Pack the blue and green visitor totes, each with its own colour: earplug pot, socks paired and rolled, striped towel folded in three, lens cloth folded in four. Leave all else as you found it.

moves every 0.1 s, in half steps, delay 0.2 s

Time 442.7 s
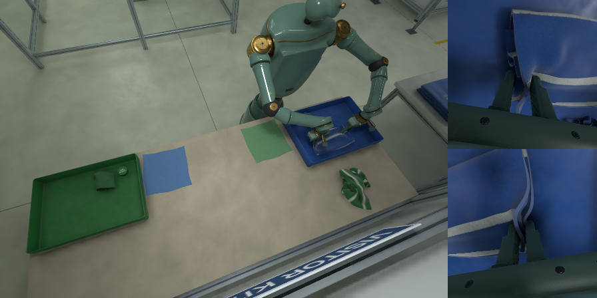C563 R648770404519598507407520468018e568707416 L700769423481598493407480468024e730697494

R490496497498500506505 L509496505502500494505
R486496495497500508500 L515496507502500494500
R480496493497500508500 L521496509503500492500
R472496491497500508500 L527496511503500492500
R466496489497500508500 L533496513502500491500
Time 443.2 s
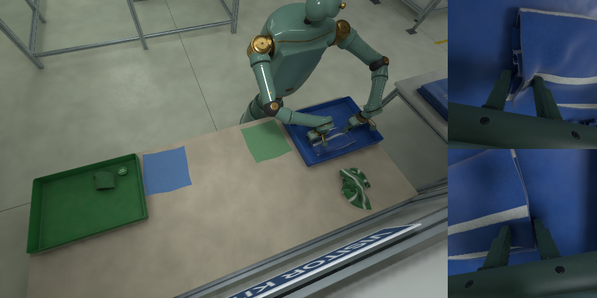C563 R645769403513599505406514468034e568705416 L703769424486599495406485468033e731696494

R464496488497500508500 L537496514502500491500
R464492488498500509500 L535492514503500492500
R473478489498498509500 L528478509503498492500
R482462491498498506500 L518462503503498492500
R493446492498498506500 L508446499502500494500
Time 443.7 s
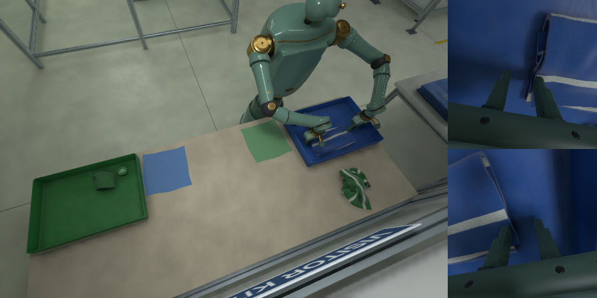C563 R637768400507600502406507468034e563703414 L711768427493600497406493468033e732694497

R498436493 L504436495502500494500
R503430492498498506500 L503430492501498496500
R506430489496498505505 L501430488501498496505
R517426481492500501500 L499426474494498495500
R526422469487500497500 L499422459488500493500
